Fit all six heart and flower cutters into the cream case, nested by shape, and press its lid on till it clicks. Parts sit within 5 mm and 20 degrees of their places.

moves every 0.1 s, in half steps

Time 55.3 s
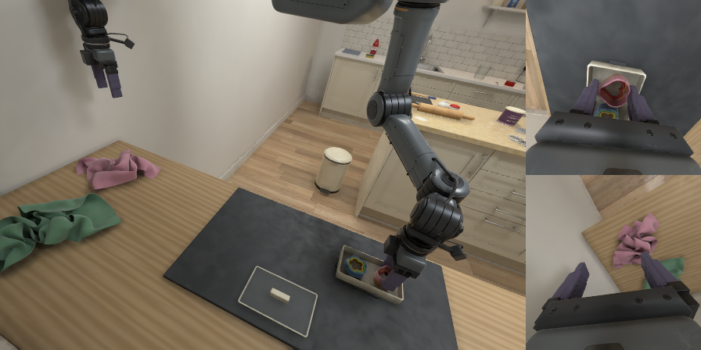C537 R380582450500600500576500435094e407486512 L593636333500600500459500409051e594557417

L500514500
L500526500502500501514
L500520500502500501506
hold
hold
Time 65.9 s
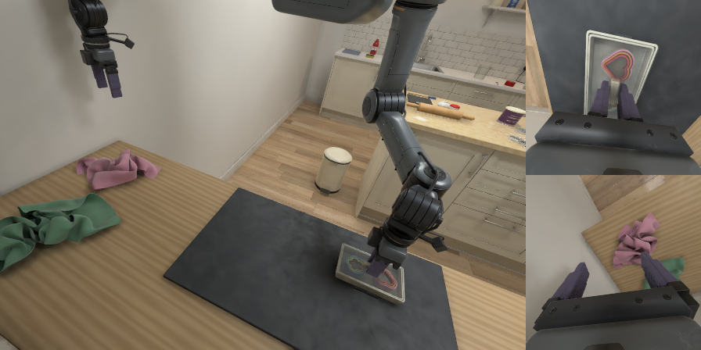C537 R380582450500600500576500435094e407486512 L584634337500600500459500409027e592557421

hold
hold
hold
hold
L500480500
L502456499
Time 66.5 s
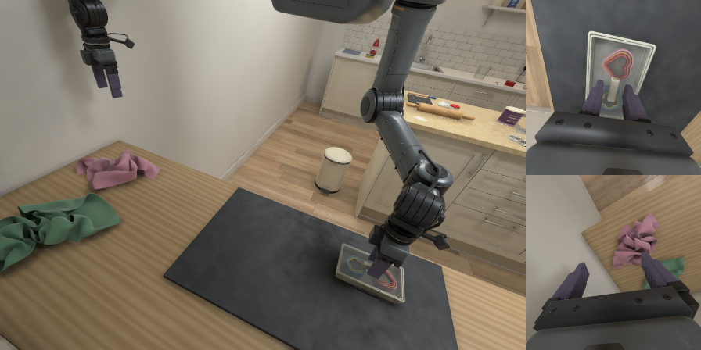C537 R381582450500600500576500435094e407486512 L584631337500600500459500409036e591557421

L509442490
L520438479500500500540
L547452459501500498540
L568472440501500498540
L582486429500500500540
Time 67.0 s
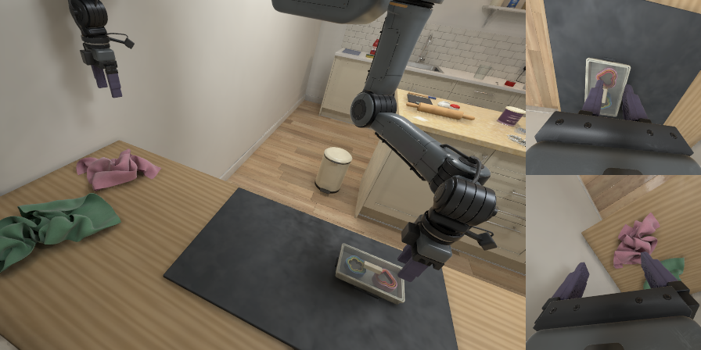C537 R380582450500600500576500435094e407486512 L596619326500600500459500409043e582558413

L579492431500500500540
L561496446500500500540
L541498464500500500530
L521500483
L508498494
